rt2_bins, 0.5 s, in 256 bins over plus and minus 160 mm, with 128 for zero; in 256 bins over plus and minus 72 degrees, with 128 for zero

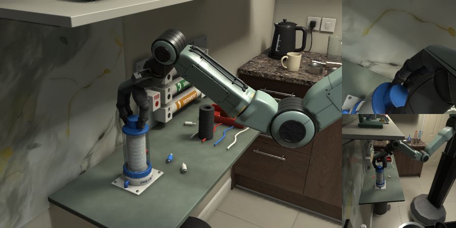R 772 -129 205, 0 1 -100, 81 -58 0, 34, tips 20 29 149, 31 82 150, 8 83 150, -13 51 68. Camera 511 745 646, 16 -89 -42, -98 -17 0

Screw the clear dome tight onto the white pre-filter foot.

0 128 128 127 128 128 51 212 128 128 128 128 128 128 128 128 128 128 128 128
